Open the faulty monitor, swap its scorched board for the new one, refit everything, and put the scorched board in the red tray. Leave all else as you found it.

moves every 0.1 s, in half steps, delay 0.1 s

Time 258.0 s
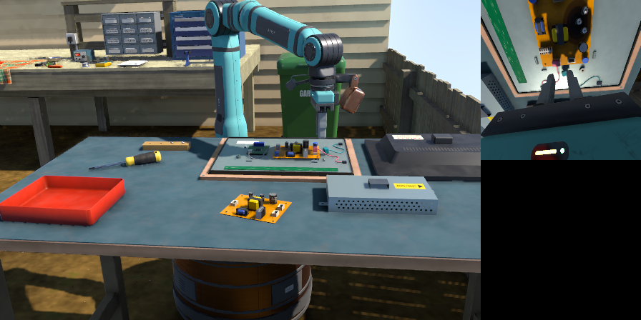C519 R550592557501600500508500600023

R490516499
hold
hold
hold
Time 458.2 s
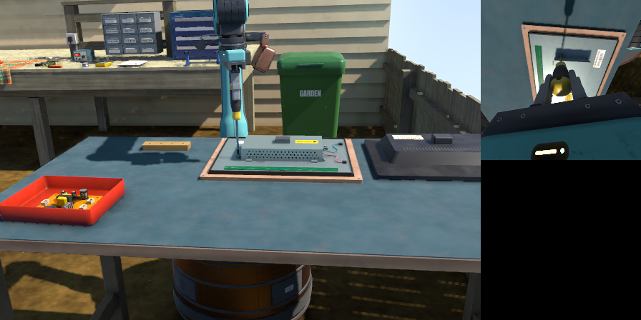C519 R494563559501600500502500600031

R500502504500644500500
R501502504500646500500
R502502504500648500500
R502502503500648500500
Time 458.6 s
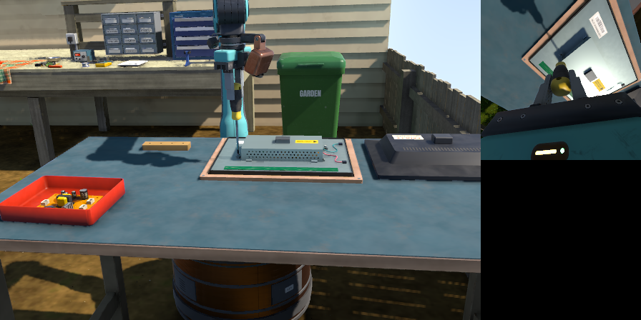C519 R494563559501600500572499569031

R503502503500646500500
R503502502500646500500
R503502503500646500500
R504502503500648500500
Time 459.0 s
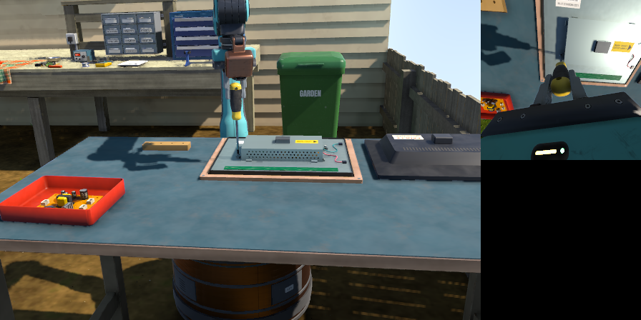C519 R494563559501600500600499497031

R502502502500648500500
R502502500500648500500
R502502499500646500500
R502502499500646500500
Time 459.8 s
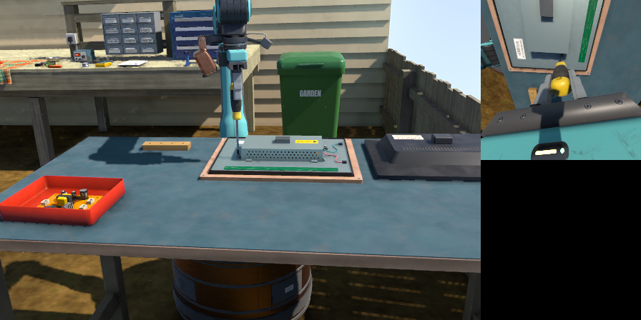C519 R494563559500600500495500400031

R498502498500646500500
R498502501500646500500
R498502501500646500500
R498502501501640502500
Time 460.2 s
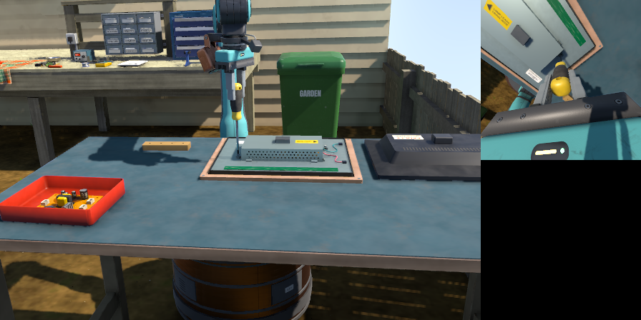C519 R494563558500600500425500434031

R499502501501604501500
hold
R499502502500526500500
hold
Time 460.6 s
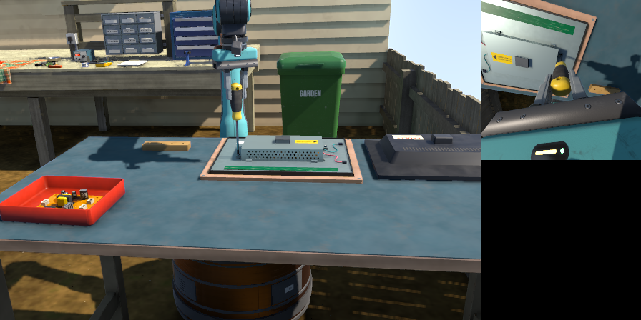C519 R494563558500600500404500472031

hold
hold
R499494502500494500500
R499488502500480500500
R499486502500442500500
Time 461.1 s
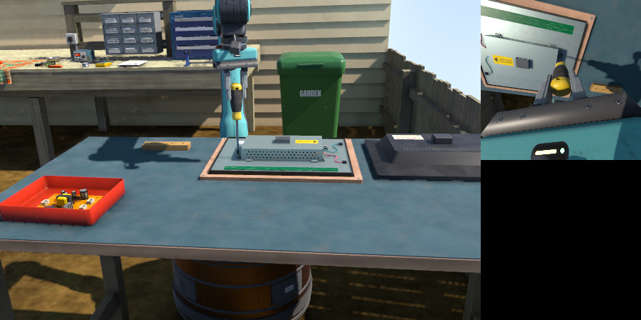C519 R494563558500600500404500472031

R501488503500402500500
R501494503500374500500
R502496504500360500500
R502498504499356502500
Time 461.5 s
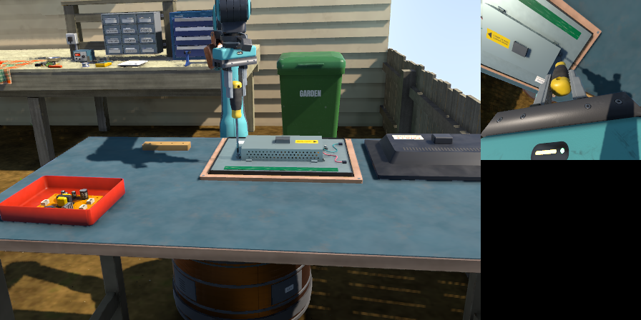C519 R494561558500600500430500429031

R501498504498354501500
R500498504498354501500
R499498504500354500500
R498498504500354500500
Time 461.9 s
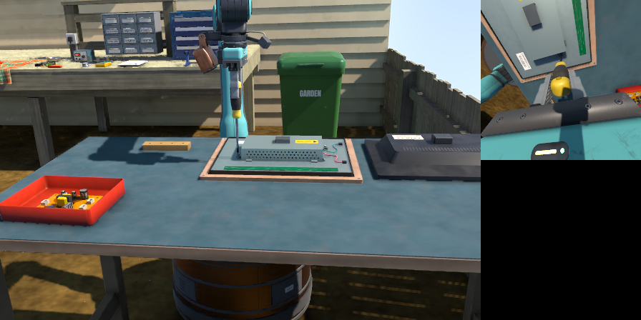C519 R494561558499600500502500400031

R500498504500354500500
R499498504500354500500
R498498503500354500500
R497498503499354499500
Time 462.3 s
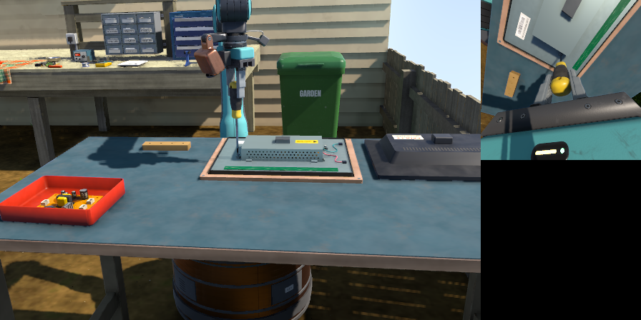C519 R494562559499600499573500432031

R498498504499354498500
R497498504499354498500
R499498502500364500500
R498504502500406500500
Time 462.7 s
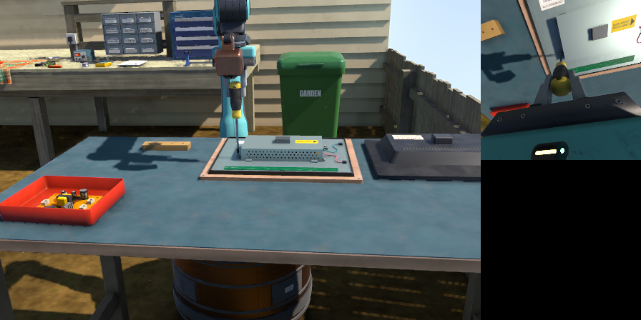C519 R494562559501600499600499505031

R500508502500462500500
R501510502500528500500
R501508503500578500500
R502504501500610500500
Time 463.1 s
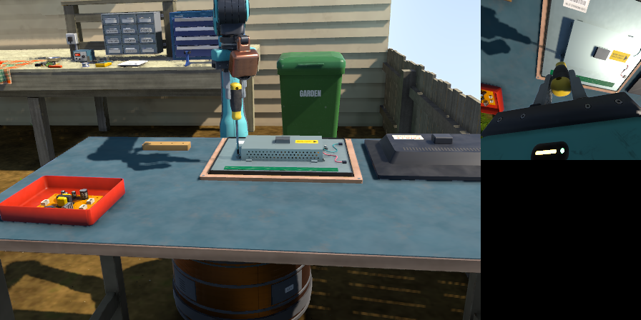C519 R494563559501600500597500524031

R502504500500624500500
R502504500500630500500
R502504502500630500500
R503504501500632500500
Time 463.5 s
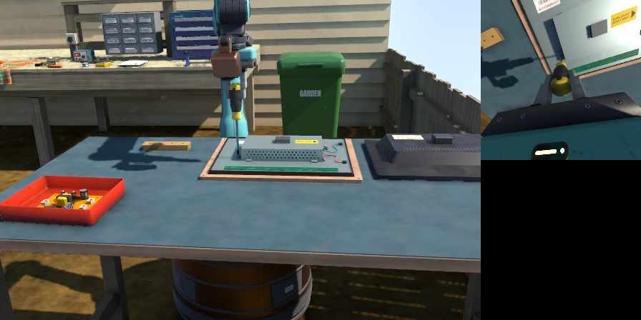C519 R494563559500600500592500460031

R502504499500632500500
R502506499500632500500
R501506498500632500500
R500506500500634500500
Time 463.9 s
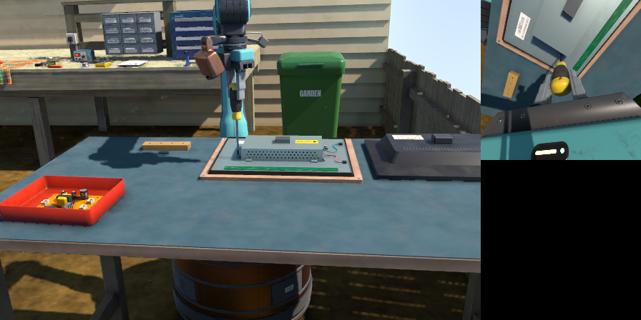C519 R494563559500600500544500410031

R500506500500628500500
R500506500500596500500
hold
R500506500500528500500
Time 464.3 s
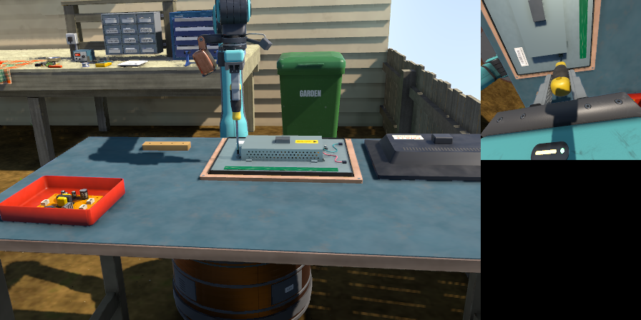C519 R494563559500600500486500401031

hold
hold
hold
R500504502498496500500
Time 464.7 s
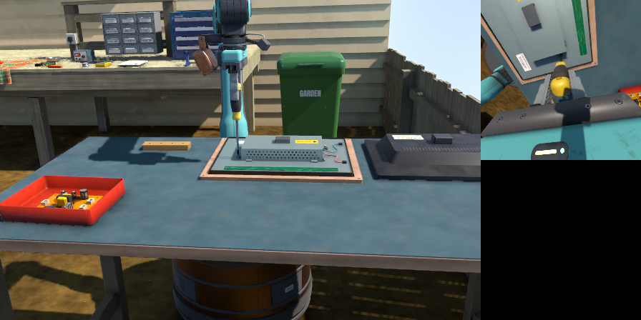C519 R494563558500600500480500402031

R500502502498488500500
R500498502498488500500
R500494502
hold
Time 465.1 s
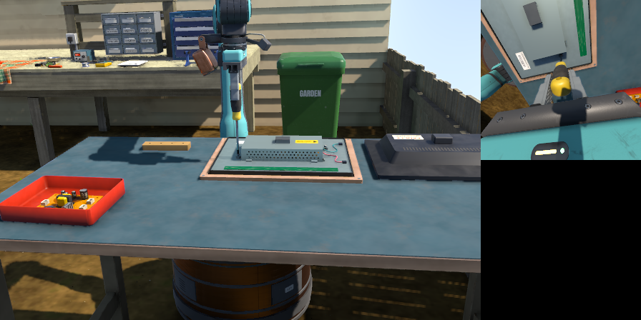C519 R494563558500600500485500401031

hold
R500494502498498500500
hold
hold
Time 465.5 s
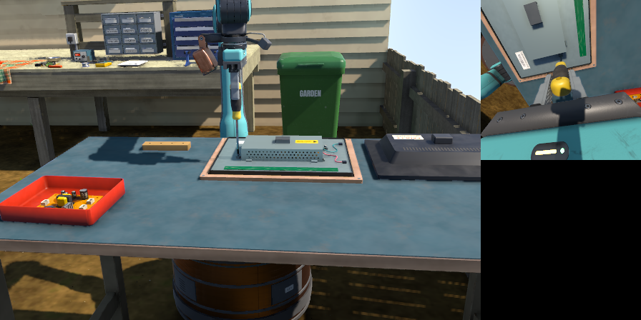C519 R495562558500600499486499401031

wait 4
R500498502
hold
hold
R500480502
R498460502500498500500
R490430501500490500500
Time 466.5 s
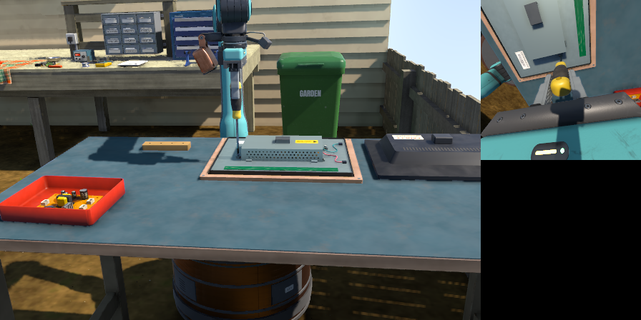C519 R495560558500600499487499401031

R474412501500474500500
R443426499500446500500
R413456497500416500500
R392486497500396500500
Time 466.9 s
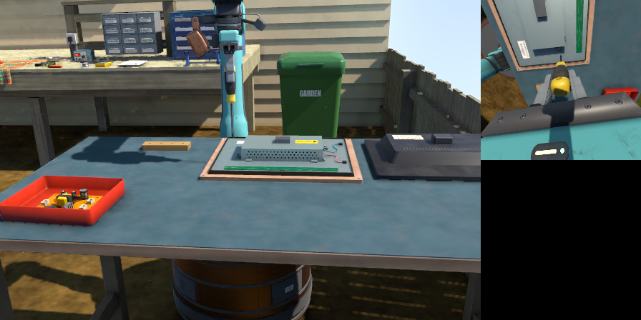C519 R488549558500600499511499401031

R382502497500386500500
R376510498499384502500
R376514498499382502500
R375516498499382502500
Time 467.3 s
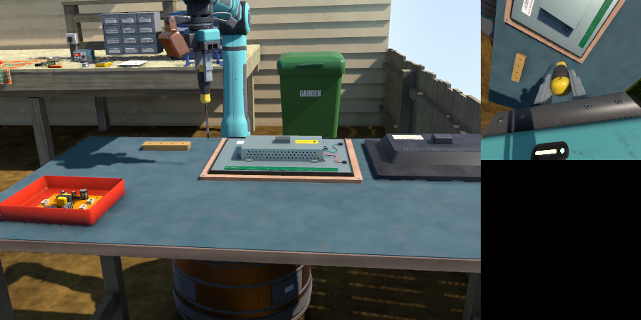C519 R469550557501600499567499426031

R377516496499380501500
R377516496500380503500
R377516497499380503500
R376516498501380502500
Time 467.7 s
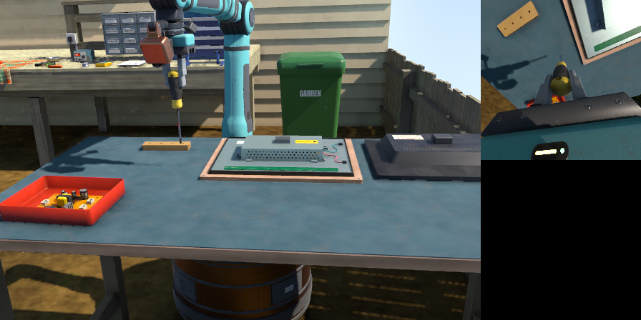C519 R449553556500600499598499482031

R374516498500378500500
R374516498500376500500
R373516497500376500500
R372516497499376502500
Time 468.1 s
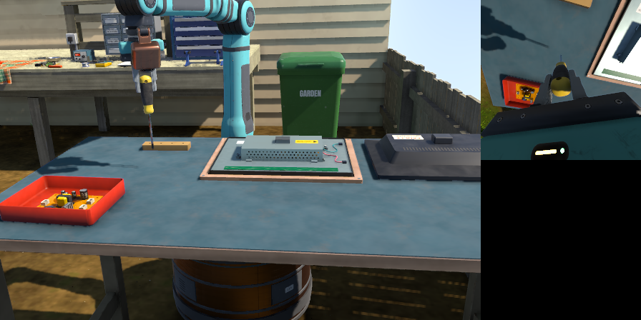C519 R429556555501600500588499547031

R372516497499376502500
R373516497500376503500
R371514496500374503500
R371516495501374502500
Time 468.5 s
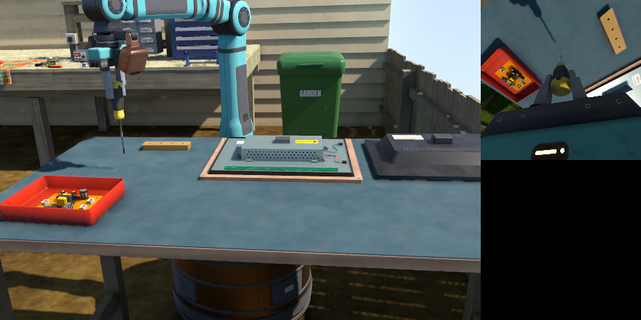C519 R409559554500600500539500592031

R384520499501380508500
R415528505500392518500
R463534512496418534500
R518538520492450549500
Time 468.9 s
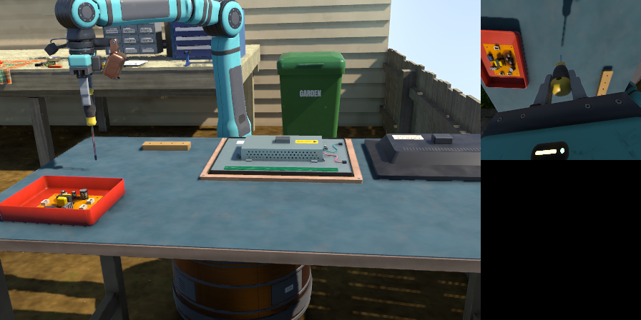C519 R393563554494600498480500598031

R560540525486476558500
R583542529480492563500
R597554532483498547500
R609572534493500517500
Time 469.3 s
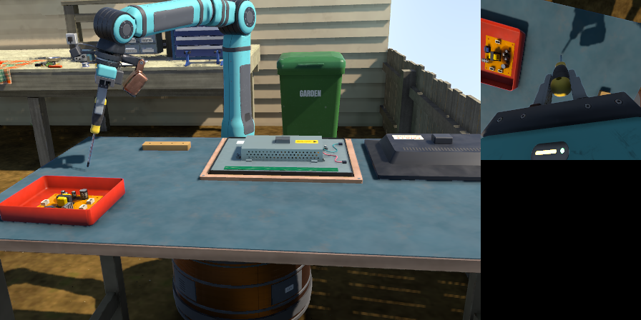C519 R403571559463592489470500595031

R613592535502500486500
R611610535511500466500
R599630531515500452500
R582640526516498448500
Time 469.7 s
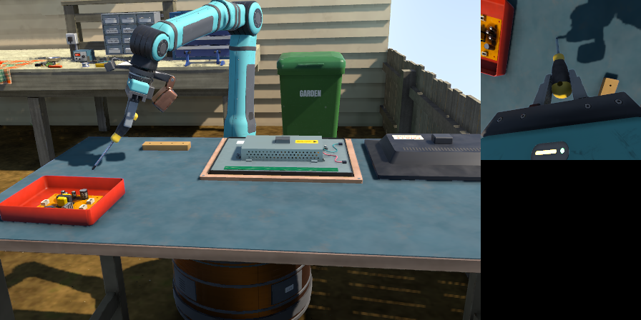C519 R420585564471595491470500595032

R564630522515500452500
R549610518513500458500
R532588512511500466500
R521566507507500473500
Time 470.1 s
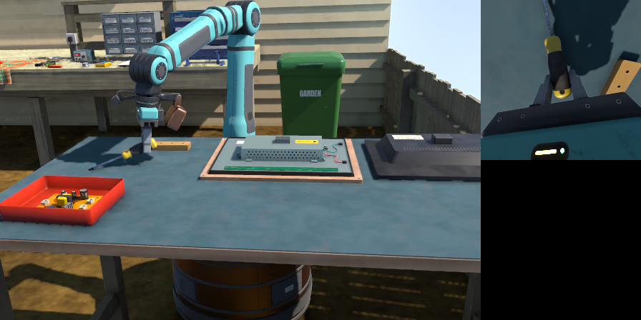C519 R428604566491600498469500595032

R513544506
R509524505504502487500
hold
hold
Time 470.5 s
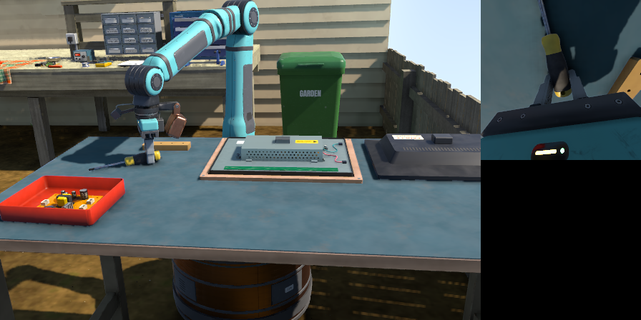C519 R429609567497600499470500595031

R506504502502500494500
hold
hold
R501498503500500500500
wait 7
R501498503500500500524
hold
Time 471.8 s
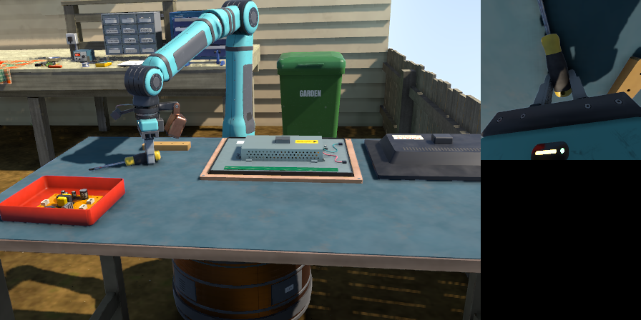C519 R429609567497600499469500595033

hold
hold
R502494501
R502484501501500496500
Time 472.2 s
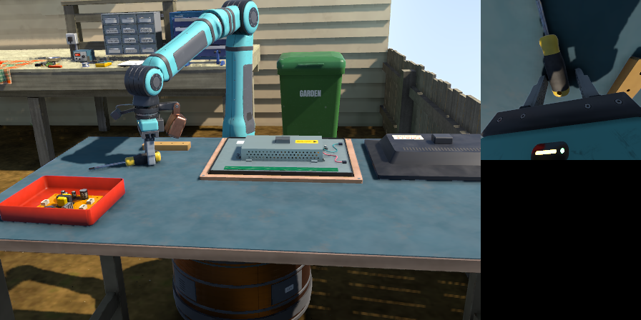C519 R429609567498600499469500595055

R504468501502500494500
R504444501
R513422500501504498500
R542410499500512500500
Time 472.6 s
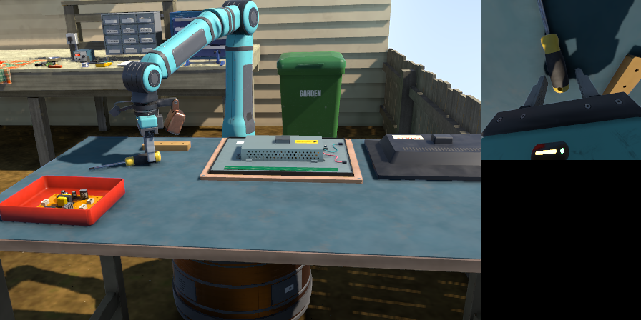C519 R430604567500600500470500595055

R582412494500522500520
R621434493500534500500
R648458490498542499500
R664480489498546500500
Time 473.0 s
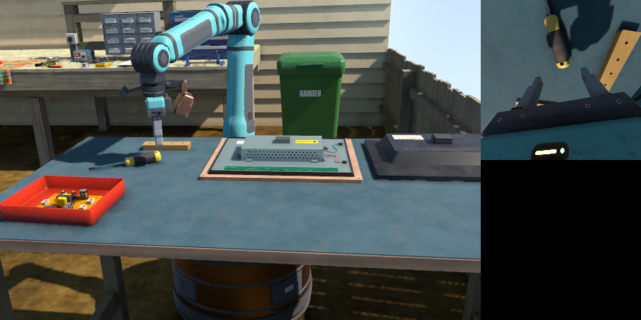C519 R442591566499600500482500598075

R670488490498548498500
R672490489500548498500
R672490490500548498500
R674490488500548498500
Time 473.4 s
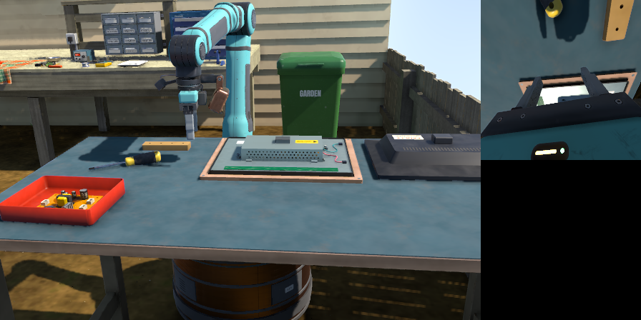C519 R469589564499600500508500600075

R674492489500548498500
R673492488500550498500
R674492488500550498500
R673490489499550498500
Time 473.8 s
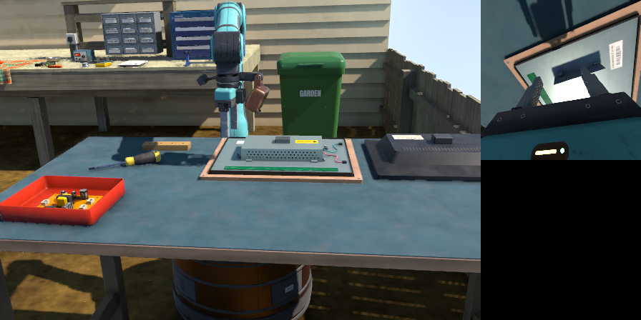C519 R496588561499600500534500594075

R674490489499548498500
R675492490498548496500
R675492489498548497500
R674492489499550498500
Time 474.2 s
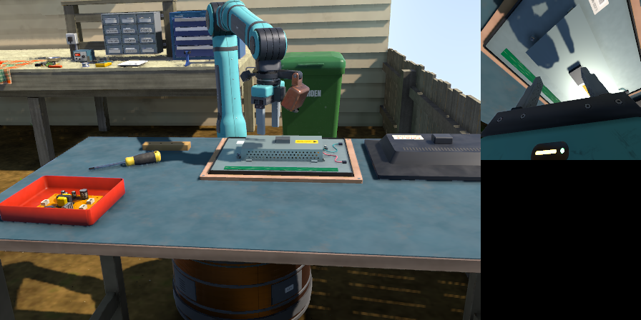C519 R523586559499600500557500582075

R673492488499550498500
R674492488499548498500
R674492488500548497500
R672492490500548497500
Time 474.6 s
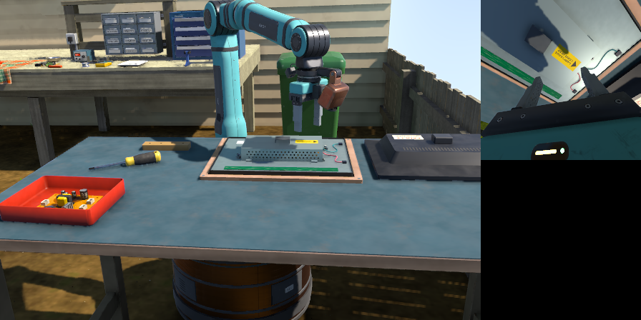C519 R550585557499600500577501564075

R673492490500550497500
R672492488499550497500
R674492488501550498500
R673492487501548498500
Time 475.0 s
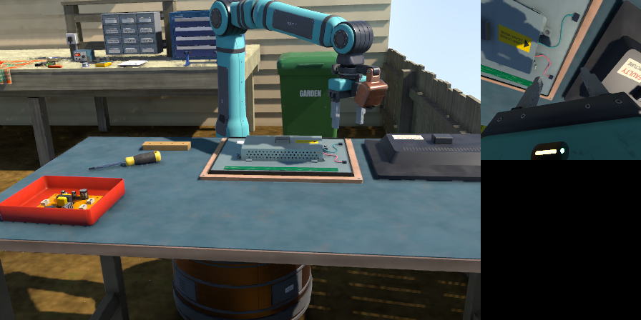C519 R577584555499600500591501541075

R673492489501548498500
R672492490499548497500
R670490489499548498500
R665490489500548500500
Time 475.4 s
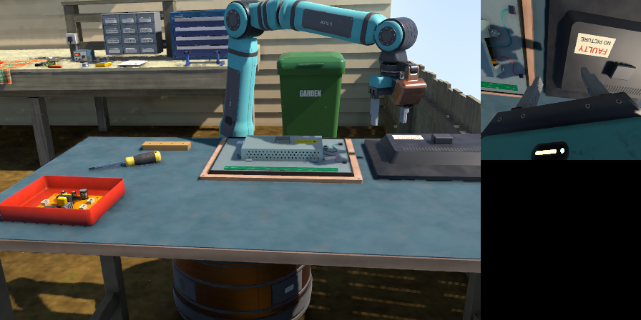C519 R604582553500600500599500516075

R652494491500544500500
R629506491500538500500
R600518496500528498500
R562528496500518498500
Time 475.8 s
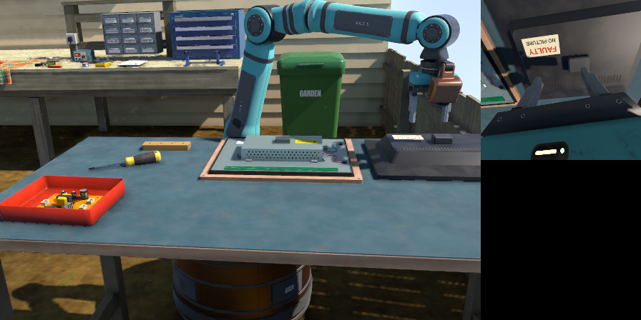C519 R628582551499600500600501492075

R530530501
R510522501
hold
hold
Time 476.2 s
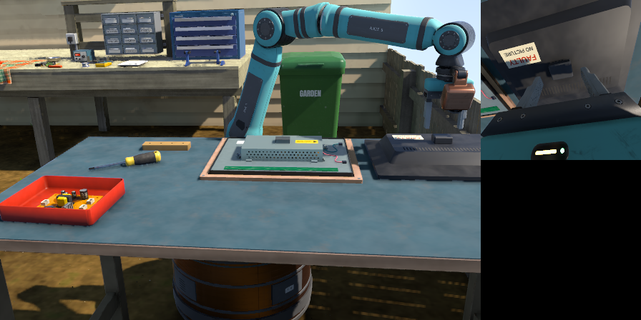C519 R634587551500600500599500486075

hold
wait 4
R496496503
hold
hold
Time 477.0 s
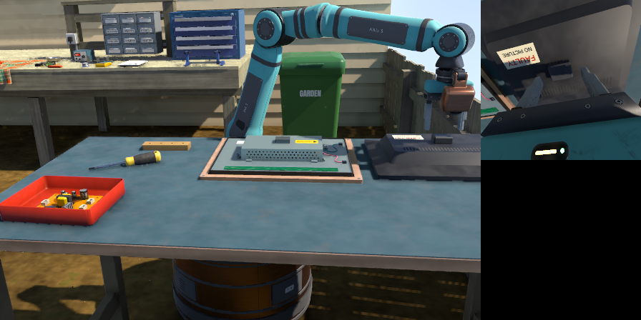C519 R634587551500600500599500486075

hold
R498498502
R498508502
R498520502
R498532500
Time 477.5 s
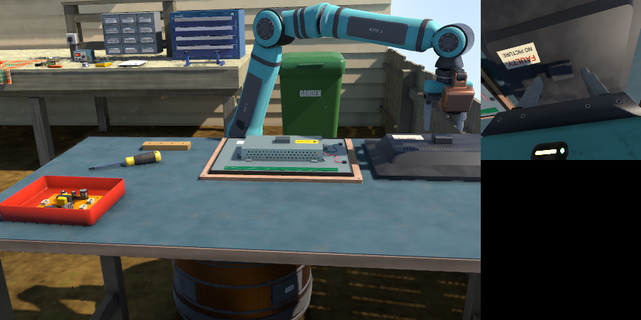C519 R634589551500600500599500486075

R498538500
R498534500
R498528502
R498516502
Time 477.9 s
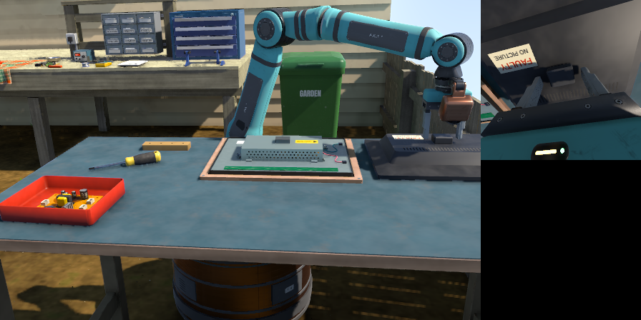C519 R634595550500600500599500486075

hold
hold
R498498502
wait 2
R498498502500500500460
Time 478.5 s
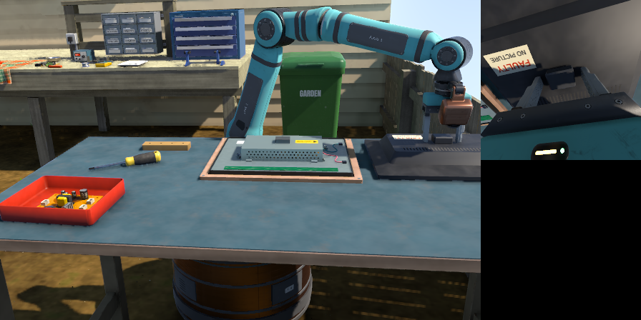C519 R634596550500600500599500486075

R498498502500500500460
R498498502500500500460
R498496502500500500460
R498496502500500500490
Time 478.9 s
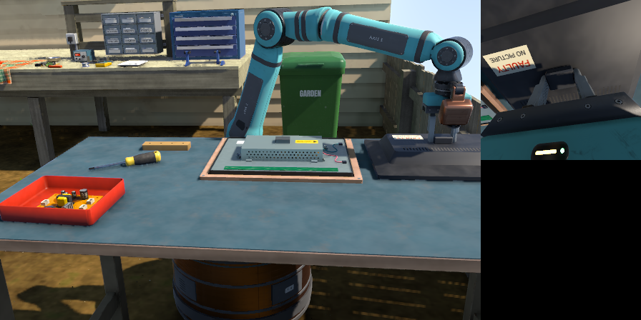C519 R634596550500600500599500486047

R498496502500500500490
R498488502500500500490
R498472502
R494444503
R488412504
R461398507
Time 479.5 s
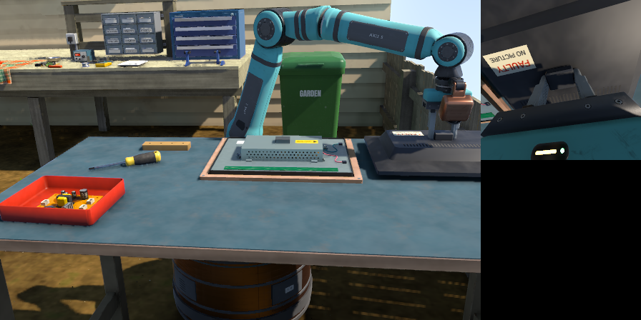C519 R633590551500600500599500486047

R419406513
R377428519
R350454523
R336472524
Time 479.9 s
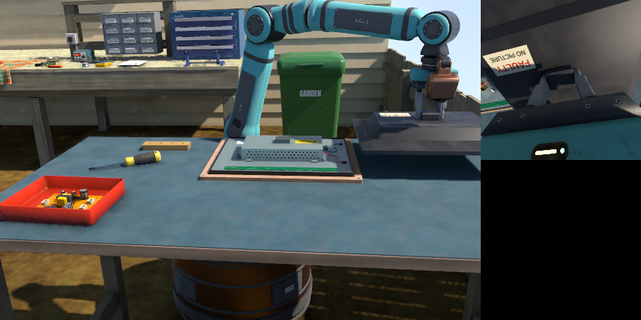C519 R618578553500600500599500486047

R332482525
R330486525
R330486525
R330488525
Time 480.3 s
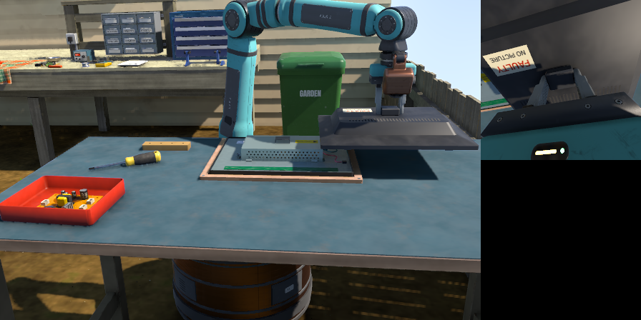C519 R591576556500600500599500486047

R330488525
R330488525
R330488523
R328486523
